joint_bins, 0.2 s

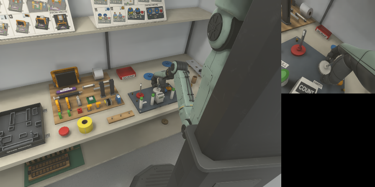R joints 1 -9 119 13 -75 -20, 500 57 36, 1 0 -100, 94 34 0, 63, tips 20 15 149, 31 97 150, 8 98 149, -13 48 79. Torso joints 627. Base. Camera -332 297 747, 74 -11 -67, -10 -99 6

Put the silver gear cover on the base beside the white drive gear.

141 137 129 134 115 120 122 128 132 128 128 124 128 128 124 128 128 128 128 128 128 128 128
